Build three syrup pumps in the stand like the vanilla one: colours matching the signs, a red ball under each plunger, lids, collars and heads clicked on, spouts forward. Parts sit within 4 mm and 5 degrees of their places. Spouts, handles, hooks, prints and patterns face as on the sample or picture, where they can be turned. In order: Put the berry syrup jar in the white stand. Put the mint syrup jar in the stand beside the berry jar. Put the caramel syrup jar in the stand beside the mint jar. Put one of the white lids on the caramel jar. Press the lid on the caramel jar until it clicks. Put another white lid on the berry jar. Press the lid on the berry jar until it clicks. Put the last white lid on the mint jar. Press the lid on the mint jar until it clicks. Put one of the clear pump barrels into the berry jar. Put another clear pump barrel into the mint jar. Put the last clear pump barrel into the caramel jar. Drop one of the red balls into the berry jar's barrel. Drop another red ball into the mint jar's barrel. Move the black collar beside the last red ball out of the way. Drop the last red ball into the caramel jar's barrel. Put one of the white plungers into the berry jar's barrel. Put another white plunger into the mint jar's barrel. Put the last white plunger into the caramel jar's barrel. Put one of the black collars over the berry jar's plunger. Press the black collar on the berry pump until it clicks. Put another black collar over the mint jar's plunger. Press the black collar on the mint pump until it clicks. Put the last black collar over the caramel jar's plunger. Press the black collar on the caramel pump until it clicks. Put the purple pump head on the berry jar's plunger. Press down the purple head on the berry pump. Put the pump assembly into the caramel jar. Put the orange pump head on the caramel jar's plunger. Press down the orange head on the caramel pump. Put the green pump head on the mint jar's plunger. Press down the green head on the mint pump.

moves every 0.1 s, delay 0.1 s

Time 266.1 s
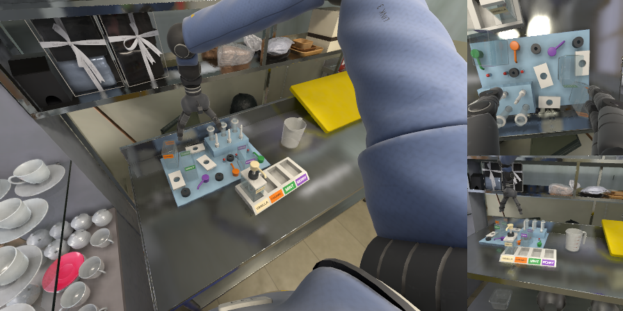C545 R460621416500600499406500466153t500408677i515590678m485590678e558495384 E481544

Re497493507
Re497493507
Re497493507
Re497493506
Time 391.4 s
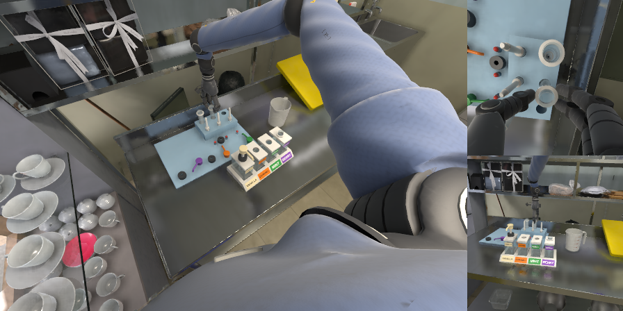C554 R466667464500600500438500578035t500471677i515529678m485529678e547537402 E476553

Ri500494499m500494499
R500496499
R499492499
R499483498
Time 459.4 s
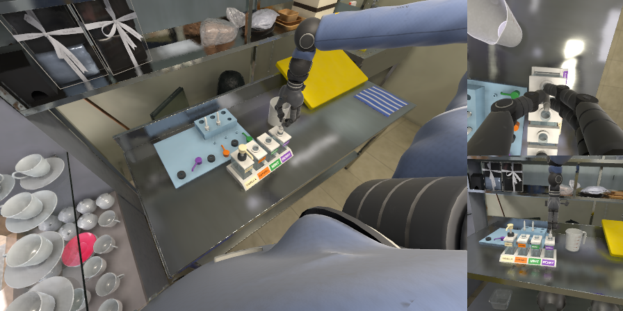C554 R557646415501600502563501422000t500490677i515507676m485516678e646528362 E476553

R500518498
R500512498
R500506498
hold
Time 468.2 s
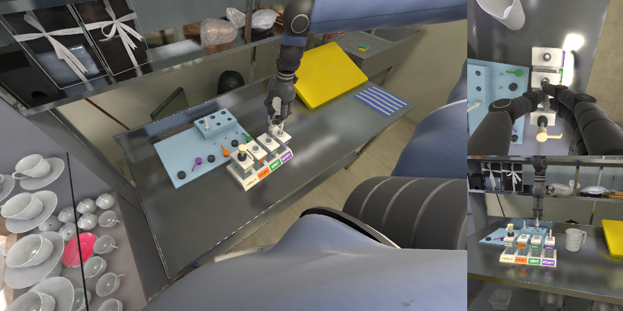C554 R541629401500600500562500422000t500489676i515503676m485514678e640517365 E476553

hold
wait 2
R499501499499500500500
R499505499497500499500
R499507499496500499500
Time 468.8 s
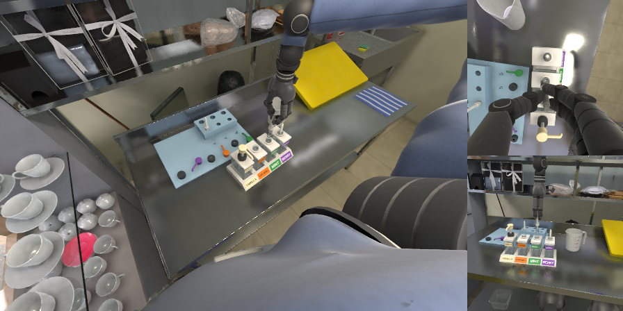C554 R541629401500600500562500422000t500489676i515503676m485514678e640517365 E476553

R499508500496500499500
R499508500
R500508499499500500500
R500512498
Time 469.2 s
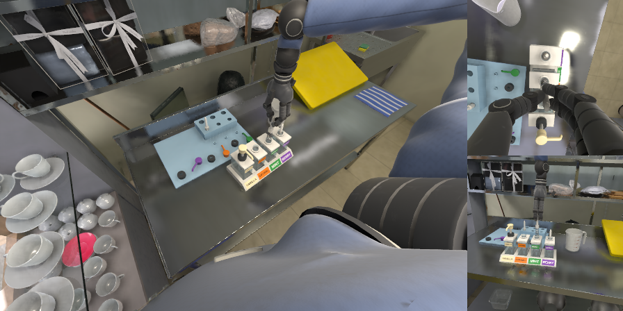C554 R541633401501600495562495422000t500489676i515503676m485514678e637518368 E476553

R500516498
R500523498e497508504
R500526499
R500527499
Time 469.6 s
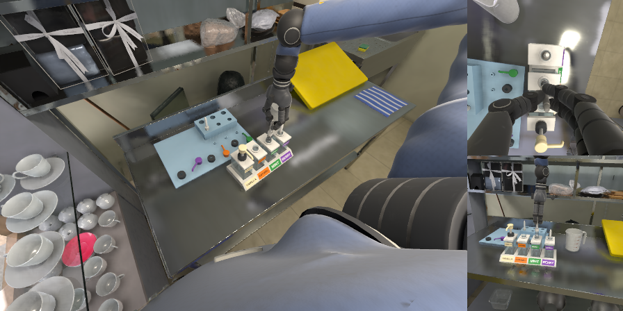C554 R541639402501600494562495422000t500489676i515503676m485514678e636520369 E476553

R500527498
R500526498
R500524498
R499519498
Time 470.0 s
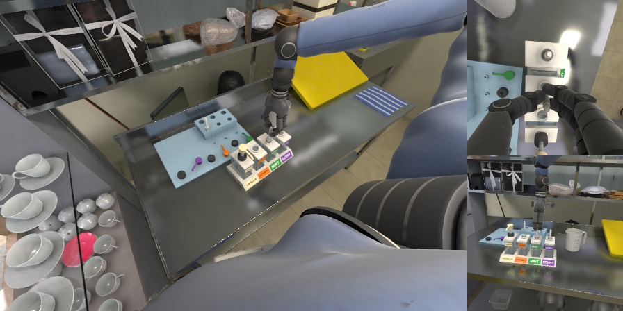C554 R541650402501600494562495422000t500489676i515503676m485514678e635524371 E476553

R500513498
R500507498
hold
hold
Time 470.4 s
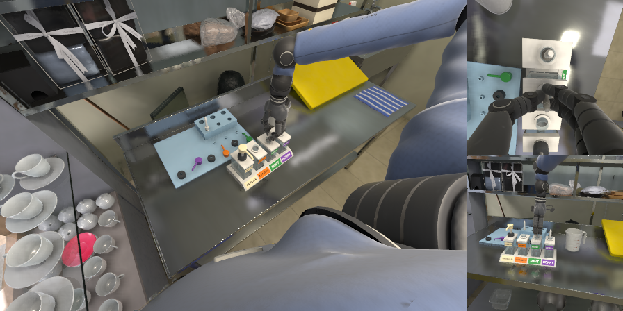C554 R542655401501600494562495422000t500489676i515503676m485514678e634527372 E476553

R499500499
Rt500504499m500492498
Rt500501500m500497499
R499499499t500499500i500501500m500501500
R499498499t500498500i500503500m500502500
R499497498t500497500i500504500m500503500e501497499
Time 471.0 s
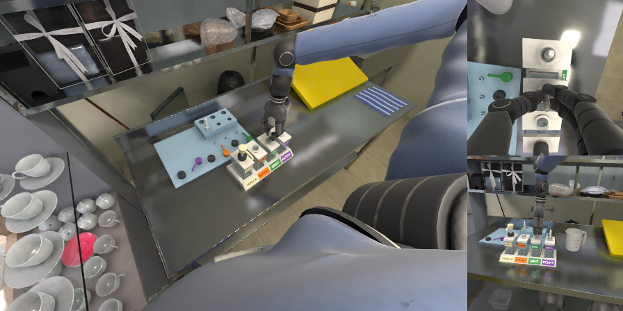C554 R541655402501600494562495422000t500488676i515504676m485516678e634527372 E476553

R499491498t500495500i500505500m500504500
R499482498t500488500i500515502m500511500
R499473498i500515502m500507500
R497466500i500513502m500503500
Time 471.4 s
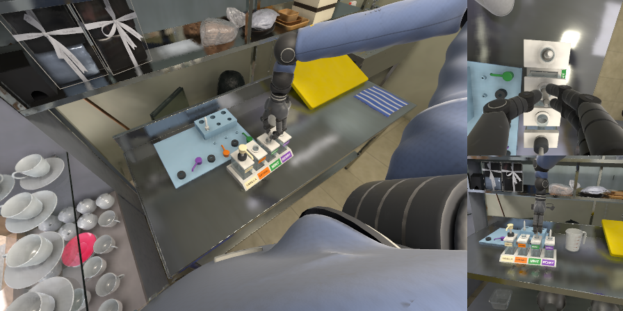C554 R541651401501600494562495422016t500480676i515513677m485523678e634525371 E476553

R489468504
R478473508e481483510
R464482515e466482520
R454489521e459485525
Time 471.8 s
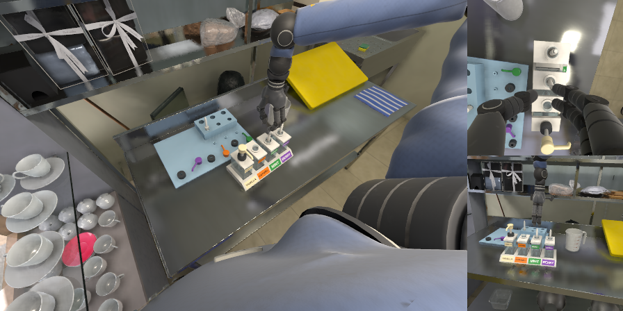C554 R535639404501600495562495422026t500475676i515523678m485524678e632519372 E476553

R448495524501500500500e453490527
R448498524502500500500e452493526
R448500523e450497525
R448501523502500501500e450500523
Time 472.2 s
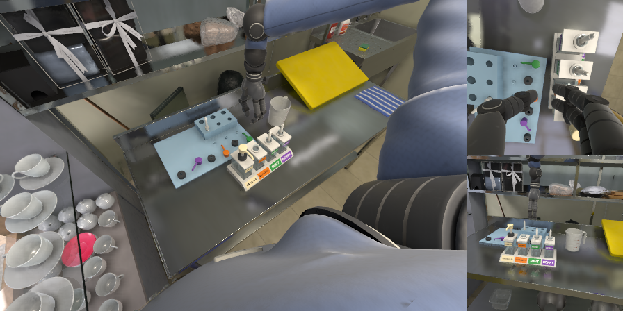C554 R515638414501600495562496422026t500475676i515523678m485523678e612513383 E476553

R448502523e451501520
R447502523502500501500e450503519
R447502524502500501500e450503517
R448502524503500501500e449504515
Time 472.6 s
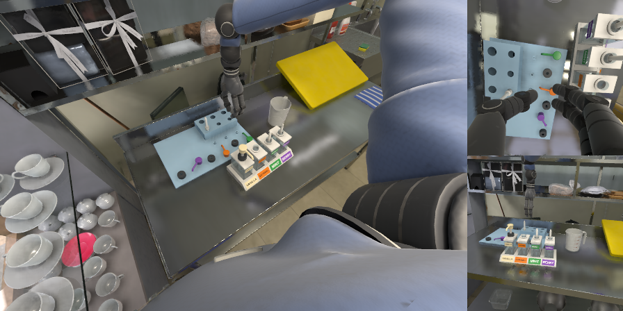C554 R493639424501600497562497422026t500475676i515523678m485523678e590512392 E476553

R448504523e449507513
R449507522e450509511
R453512521502500501500
R460517518
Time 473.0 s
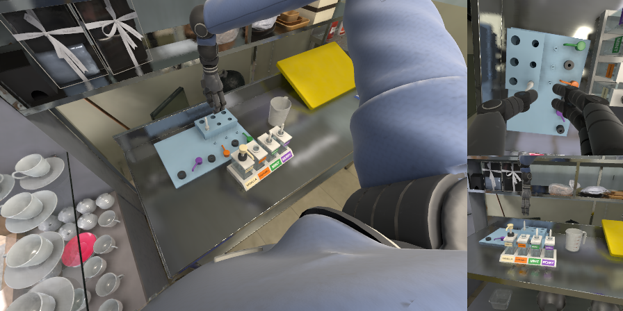C554 R471642434500600498562498422026t500475676i515523678m485523678e568514397 E476553

R473523512
R486525507
R496521502
R500514500
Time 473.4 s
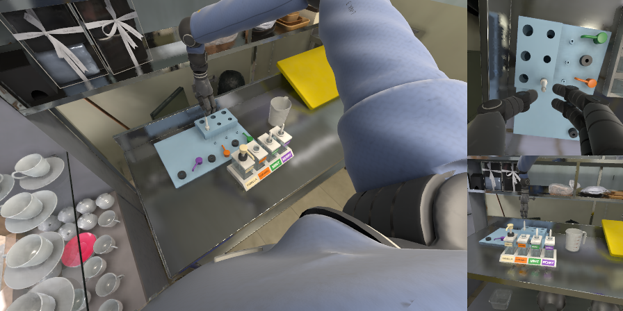C554 R462652439500600499563499422026t500475676i515523678m485523678e555520399 E476553

R500506498
R499502498501500500500
hold
hold
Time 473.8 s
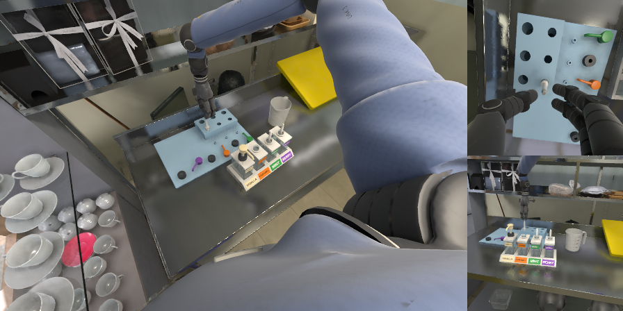C554 R461655439500600500563500422026t500475676i515523678m485523678e554523400 E476553

hold
hold
hold
hold
hold
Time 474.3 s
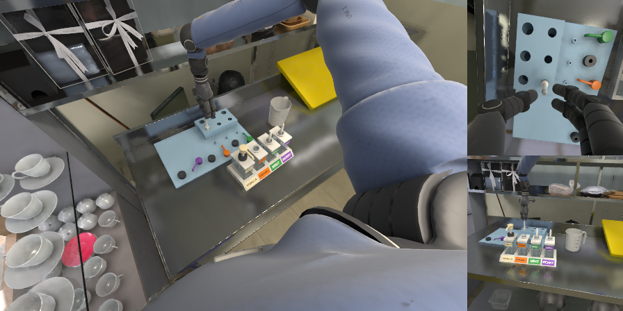C554 R461655439500600500563500422026t500475676i515523678m485523678e554523400 E476553

R500506499t500504501i500495500m500495500
R500515499
R500523499t500504500i500495500m500495500
R500524499t500505500i500495500m500495500
R500521498t500506500i500495500m500495500e495513502
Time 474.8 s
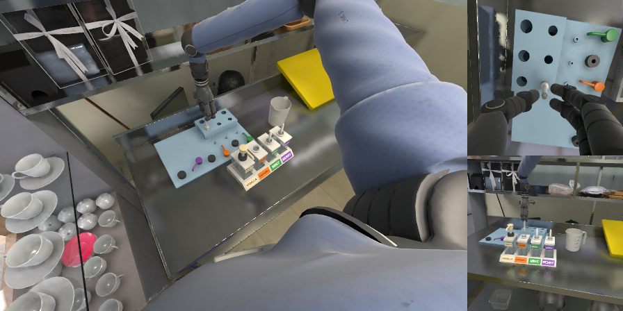C554 R461661440500600500562500422018t500478677i515518678m485519678e553527401 E476553

R500514498i500495500m500495500
R499506498t500505500i500495500m500495500
R499503498t500505500i500495500m500495500
Rt500501500i500495500m500499500
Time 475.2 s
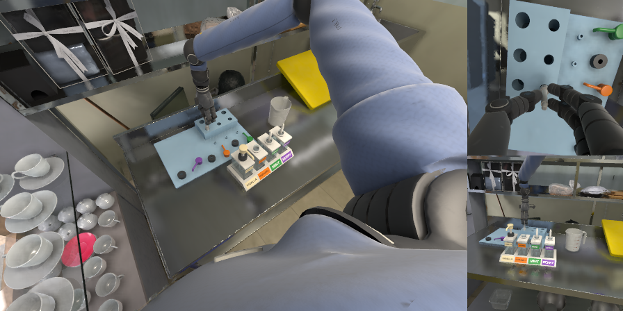C554 R462668439500600500563500422007t500484677i515513678m485514678e551530401 E476553

R500501499t500501499i500499499m500498499
Rt500504498i500499499m500496498
Rt500506498i500498499m500495498
hold
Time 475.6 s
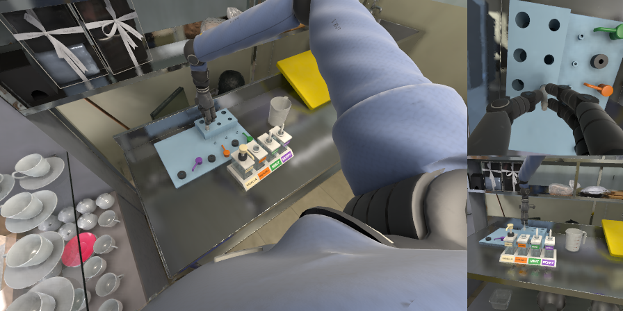C554 R462668440500600500563500422004t500485677i515509677m485513678e551530402 E476553

hold
R499498498t500505498i500499499m500494498
R499494498t500507497i500497498m500492497
R499485498t500508497m500491497
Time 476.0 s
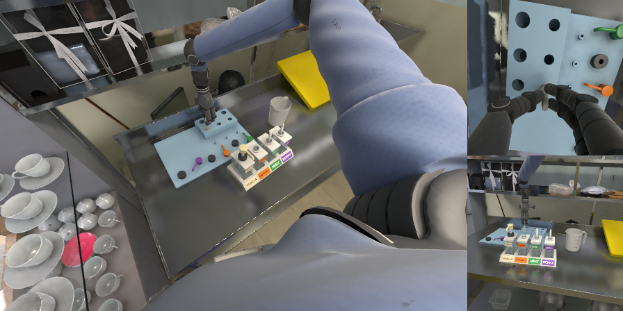C554 R462668440500600500563500422001t500487676i515507677m485513678e551530401 E476553

R500476498
R500469498i500499500
R500466498
R503465495
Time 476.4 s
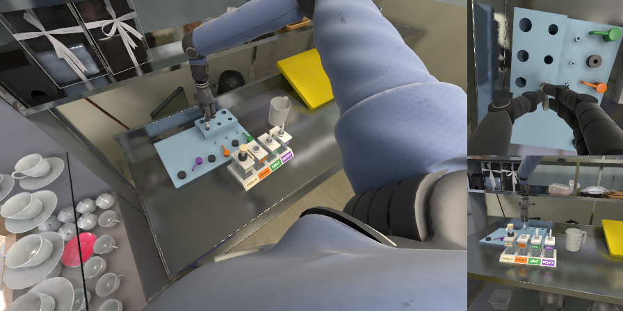C554 R462660439500600500563500422000t500488676i515505675m485514678e553526400 E476553

R509465491
R519466483e523479494
R528466476
R534470470
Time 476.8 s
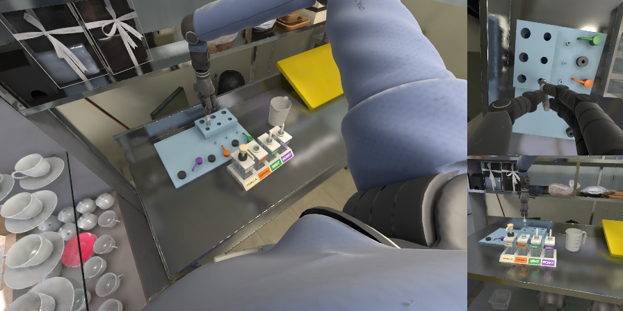C554 R466646436500600501562501422000t500488676i515505676m485514679e561517398 E476553

R537474467
R539478467e544488488
R539480466
R539481466
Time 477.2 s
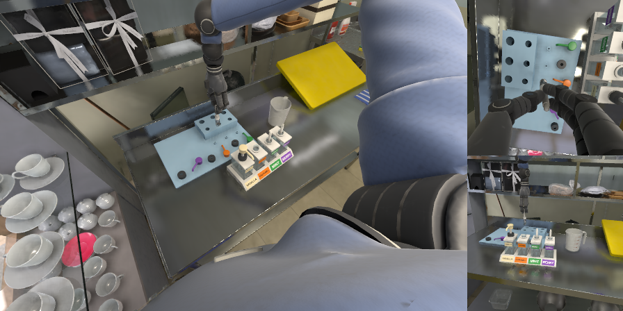C554 R481635424499600501562501422000t500488676i515505676m485514679e579510394 E476553

R539480465
R540480466e545494482
R540480465t500506498m500489496e544494480
R540480465e545497479
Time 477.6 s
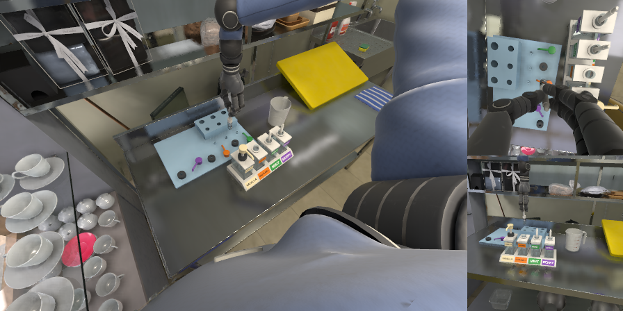C554 R497628411499600501562501422000t500488676i515505676m485514679e598507387 E476553

R539481466e545500478
R539484466e544503477
R538489467e542507477
R533497471e537509480
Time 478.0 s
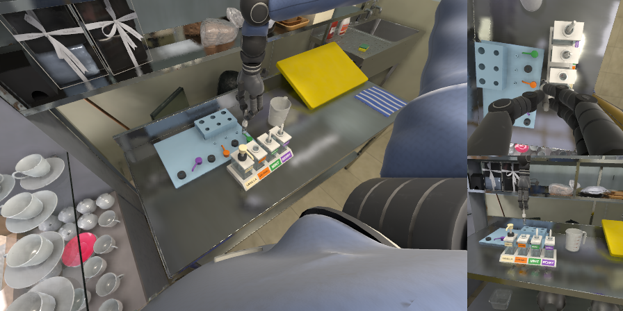C554 R514621397499600501562501422000t500488676i515505676m485514679e617506378 E476553

R525504478
R515514486
R507519492
R502518496
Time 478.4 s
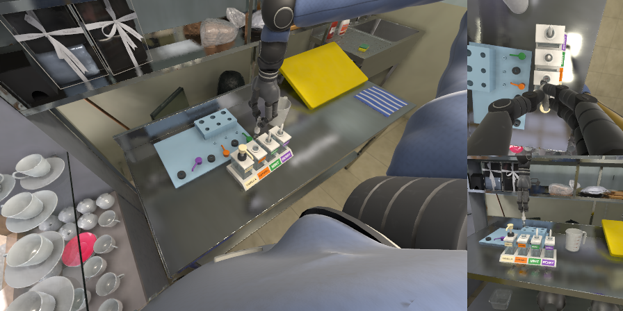C554 R525622389499600501562501422000t500488676i515505676m485514679e628509372 E476553

R500511498
R499505498
hold
hold
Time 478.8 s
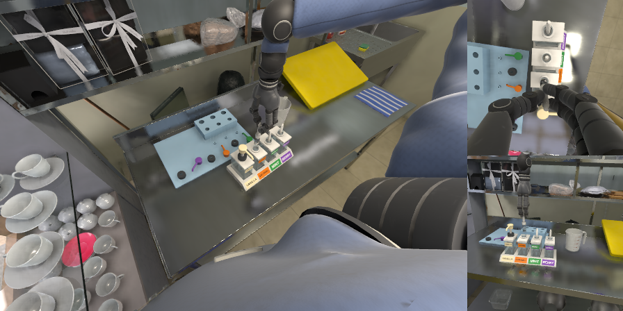C554 R526628388500600500562500422000t500488676i515505676m485514679e628512373 E476553

hold
hold
hold
hold
R499502500499500500500
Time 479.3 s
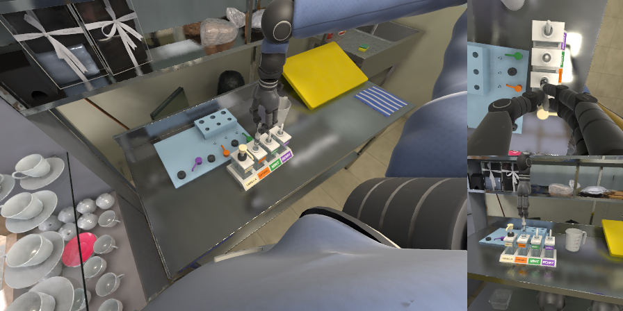C554 R526628388500600500562500422000t500488676i515505676m485514679e628513373 E476553

R499505501497500500500
R499507501496500500500
R498507501496500499500
R499508500
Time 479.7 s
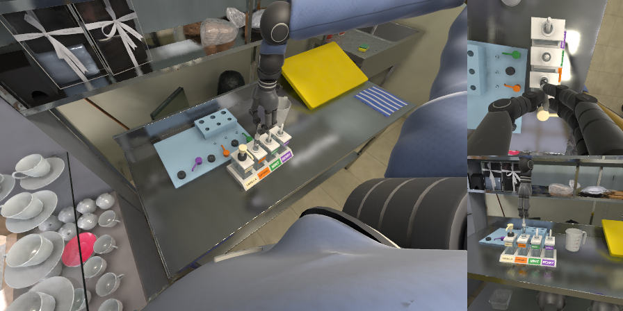C554 R526631389500600496562497422000t500488676i515505676m485514679e627514374 E476553

R499508499499500500500e500504501
R500511498e502505500
R500515498
R499522499
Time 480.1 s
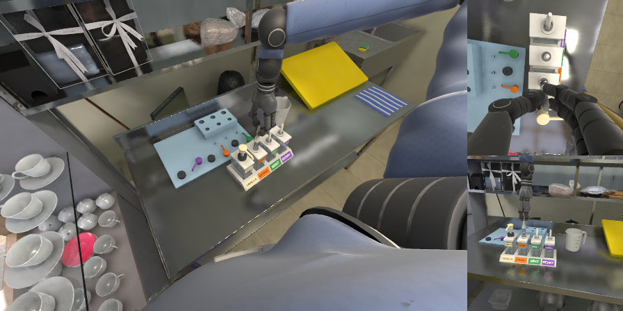C554 R525635389501600494562495422000t500488676i515505676m485514678e626514375 E476553

R499526499
R500528499
R500527499
R500526498e496512505
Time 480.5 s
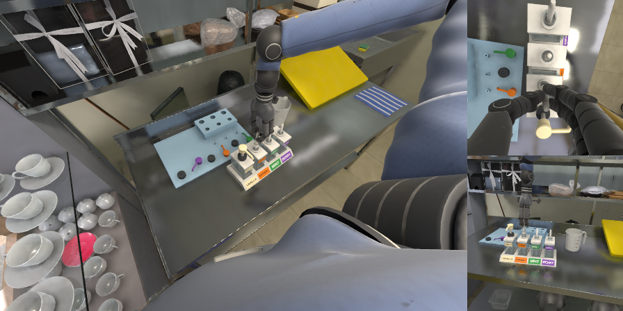C554 R525645389501600494562495422000t500488676i515505676m485514678e624519378 E476553

R500524498
R499519498
R500513498
R500507498
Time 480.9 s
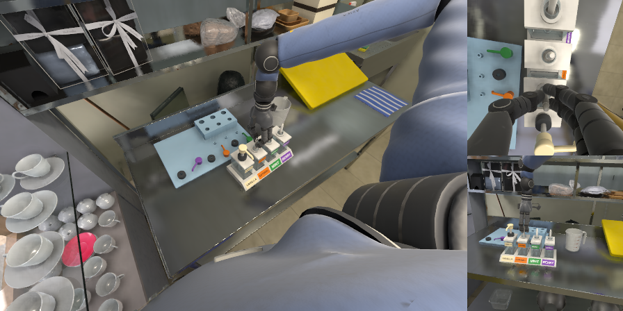C554 R525653389501600494562495422000t500488676i515505676m485514678e622523380 E476553

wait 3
R499500499t500502499m500495498
R499499499t500501500m500499500
Rt500498500i500502500m500501500
R499497499t500497500i500503500m500503500
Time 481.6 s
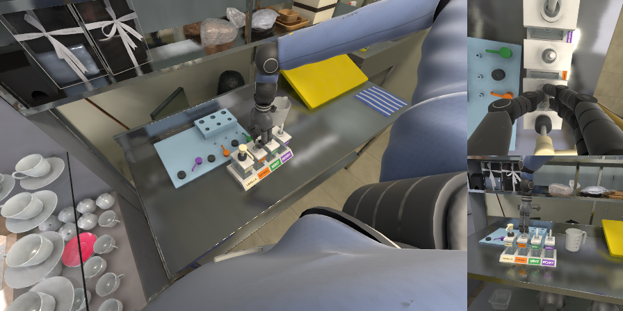C554 R525655389500600494562495422000t500488676i515505676m485515679e622524380 E476553

R499491498t500496500i500505500m500504500
R499484498t500492500i500511501m500508500
R499473499t500484500i500520502m500514499
R497466501t500478500i500526502m500520499e503485494
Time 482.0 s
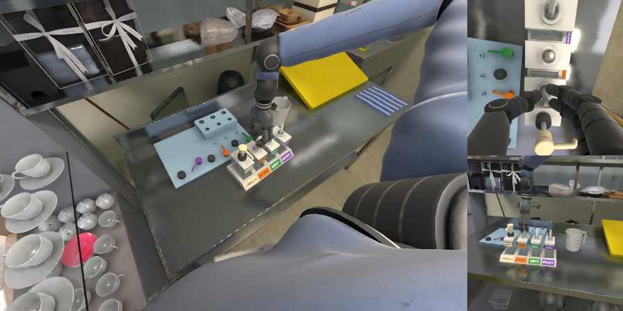C554 R525651389500600494562495422013t500481676i515512676m485520679e623523379 E476553

R491466507t500478500i500526502m500520500
R484472515
R475479527
R468485535501500499500i500504500m500502500e469487515
